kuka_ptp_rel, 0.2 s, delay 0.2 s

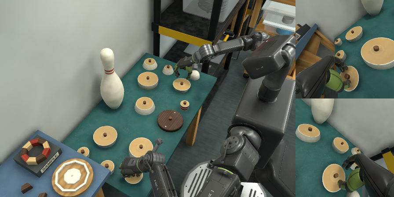R joints 51 74 -58 126 -131 67 -126, 440 -299 88, 0 0 -100, 100 0 0, 40, tips 15 19 124, 24 74 125, 6 74 125, -10 40 67, -22 39 60. L joints 44 81 -63 129 40 -61 65, 406 322 48, 0 0 -100, -100 -9 0, 32, tips 14 -24 125, 24 -70 126, 6 -70 125, -10 -40 66, -21 -39 60. Torso joints 281. Base. Camera 78 777 1128, 32 -59 -74, -88 -47 -1

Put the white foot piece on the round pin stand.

R: GRIP(40.7)
L: PTP_REL {A1 -0.15, A2 -0.11, A3 -0.09, A4 -0.16, A5 -0.24, A6 0.15, A7 0.07}
L: GRIP(31.7)
